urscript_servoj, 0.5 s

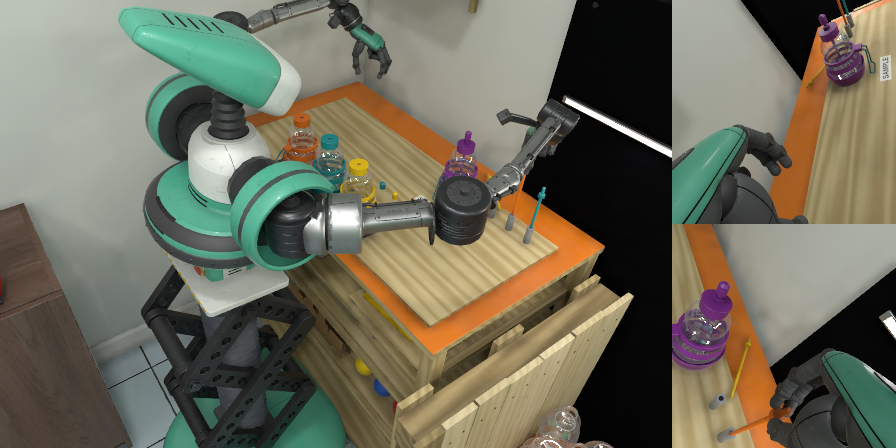R joints 99 37 -83 54 103 -65 -26, 676 -232 1075, 0 0 -100, 76 65 1, 8, tips 16 35 124, 23 58 125, 6 58 125, -10 41 57, -22 40 52. L joints 113 47 -106 54 129 -69 -49, 630 327 1095, 0 0 -100, -64 77 0, 50, tips 15 -14 124, 23 -79 125, 6 -79 125, -10 -40 66, -22 -39 59. Torso joints 280. Base. Camera -330 -858 1848, 44 61 -66, 82 -57 2
servoj([1.7242, 0.6490, -1.4514, 0.9343, 1.7946, -1.1358, -0.4602]) # right
rq_move(234) # right
set_thumb([0.016, 0.035, 0.124]) # right
set_index([0.023, 0.058, 0.125]) # right
set_middle([0.006, 0.058, 0.125]) # right
set_ring([-0.010, 0.041, 0.057]) # right
set_little([-0.022, 0.040, 0.052]) # right
servoj([1.9656, 0.8273, -1.8523, 0.9348, 2.2449, -1.2027, -0.8593]) # left
rq_move(123) # left
set_thumb([0.015, -0.014, 0.124]) # left
set_index([0.023, -0.079, 0.125]) # left
set_middle([0.006, -0.079, 0.125]) # left
set_ring([-0.010, -0.040, 0.066]) # left
set_little([-0.022, -0.039, 0.059]) # left
set_torso([0.280])
set_base([0.000, 0.000, 0.0000])

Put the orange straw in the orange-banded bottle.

servoj([1.8451, 0.6535, -1.4679, 1.1757, 1.7740, -1.1946, -0.2353]) # right
rq_move(255) # right
set_thumb([0.016, 0.046, 0.121]) # right
set_index([0.022, 0.054, 0.124]) # right
set_middle([0.006, 0.052, 0.123]) # right
set_ring([-0.010, 0.044, 0.055]) # right
set_little([-0.022, 0.041, 0.051]) # right
servoj([1.9598, 0.8233, -1.8521, 0.9278, 2.2469, -1.2017, -0.8633]) # left
rq_move(149) # left
set_thumb([0.015, -0.020, 0.124]) # left
set_index([0.023, -0.075, 0.125]) # left
set_middle([0.006, -0.074, 0.125]) # left
set_ring([-0.011, -0.040, 0.066]) # left
set_little([-0.021, -0.040, 0.060]) # left
set_torso([0.281])
